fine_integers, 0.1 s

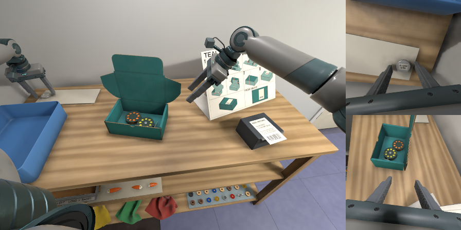R 636 185 144, -14 54 -83, 97 26 0, 70. L 468 922 29, 14 15 -98, -74 68 0, 68. Base. Head 24 44. Camera 130 49 530, 65 28 -70, 40 -92 1
63584,18539,14427,-16041,-20846,-4895,7025,46848,92163,2900,-11869,26981,1254,6791,0,0,0,4111,7707

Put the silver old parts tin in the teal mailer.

63595,18535,14421,-16038,-20844,-4897,7025,46879,92150,2422,-11861,26971,1244,6791,1,-1,2,4141,7695
